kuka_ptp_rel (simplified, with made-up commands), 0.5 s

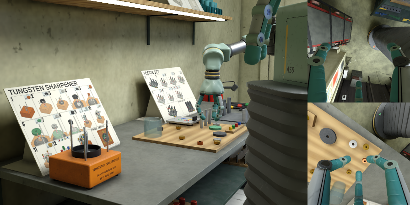R joints 83 121 -101 131 -124 88 113, 146 -525 119, 0 0 -100, 63 78 0, 44, tips 0 -31 147, 26 15 147, -26 15 147. L joints -12 124 28 117 -87 104 -84, 345 357 387, 0 0 -100, 0 -100 0, 142, tips 0 82 147, 71 -41 147, -71 -41 147. Torso joints 455. Base. Camera 604 796 397, -17 -97 -16, -99 17 0

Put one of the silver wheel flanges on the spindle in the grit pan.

R: PTP_REL {A1 0.48, A2 0.97, A3 -5.18, A4 -1.98, A5 -0.80, A6 -4.87, A7 -0.48}
R: GRIP(44.5)
L: PTP_REL {A1 -0.11, A2 0.04, A3 0.01, A4 -0.10, A5 0.01, A6 -0.04, A7 -0.05}
